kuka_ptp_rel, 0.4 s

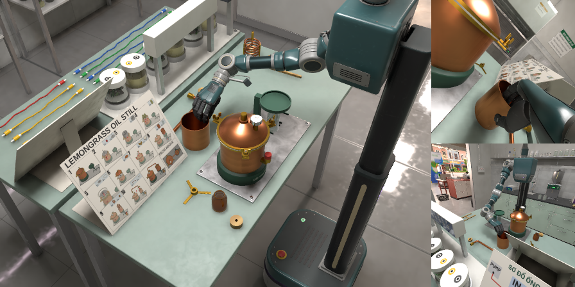R joints 30 4 -30 51 78 -64 -96, 532 93 91, 8 36 -93, -5 93 35, 25, tips 15 27 124, 21 67 125, 4 67 125, -12 68 121, -28 69 109. Torso joints 895. Base. Camera -194 1091 1250, 39 -57 -73, -83 -56 -1

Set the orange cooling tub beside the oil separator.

PTP_REL {A1 0.01, A2 -0.06, A3 -0.01, A4 -0.07, A5 -0.02, A6 0.04, A7 -0.03}
GRIP(16.0)
SET_thumb({thumb_x -0.1, thumb_y 4.4, thumb_z -0.1})
SET_index({index_x 0.0, index_y -5.0, index_z 0.0})
SET_middle({middle_x 0.0, middle_y -4.7, middle_z -0.3})
SET_ring({ring_x 0.0, ring_y -5.0, ring_z 0.0})
SET_little({little_x -0.1, little_y -4.9, little_z 0.1})
